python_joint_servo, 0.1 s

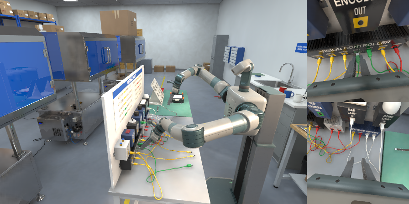R joints 126 57 -117 123 -90 74 64, 574 -305 1056, 34 0 -94, 0 -100 0, 30. L joints 91 37 -107 105 -133 64 83, 742 179 888, 61 0 -79, 0 -100 0, 15. Torso joints 678. Base. Camera 542 1183 1623, 11 -93 -35, -99 -12 0
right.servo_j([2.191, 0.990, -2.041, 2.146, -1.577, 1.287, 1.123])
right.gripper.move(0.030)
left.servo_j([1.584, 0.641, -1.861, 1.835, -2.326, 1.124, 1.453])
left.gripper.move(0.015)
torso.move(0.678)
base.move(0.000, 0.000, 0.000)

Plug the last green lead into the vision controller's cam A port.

left.servo_j([1.582, 0.634, -1.858, 1.806, -2.317, 1.111, 1.434])
left.gripper.move(0.000)
